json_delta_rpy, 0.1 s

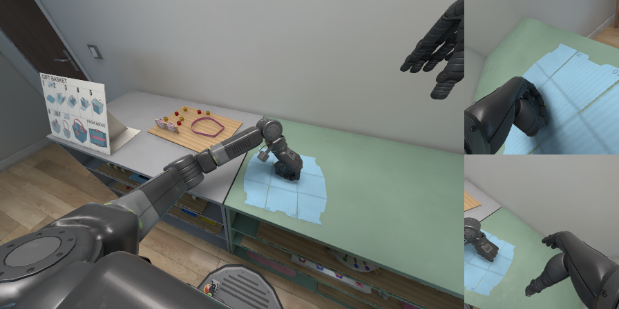R 462 -164 407, 0 0 -100, 100 0 0, 96, tips 15 -12 123, 21 106 124, 4 106 125, -13 107 122, -28 104 102. L 496 -26 -2, 0 0 -100, 8 100 0, 0, tips 17 -34 107, 19 -52 108, 7 -45 62, -10 -43 56, -22 -42 51. Base. Head 22 44. Camera 95 29 509, 63 27 -73, 37 -93 -2

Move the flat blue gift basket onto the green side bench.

{"left": {"grip": 0.06, "thumb": {"thumb_x": 0.0, "thumb_y": 2.7, "thumb_z": 0.1}, "index": {"index_x": -0.6, "index_y": -4.8, "index_z": -0.1}, "middle": {"middle_x": 0.0, "middle_y": 0.5, "middle_z": 2.0}, "ring": {"ring_x": 0.1, "ring_y": 0.7, "ring_z": 1.4}}}
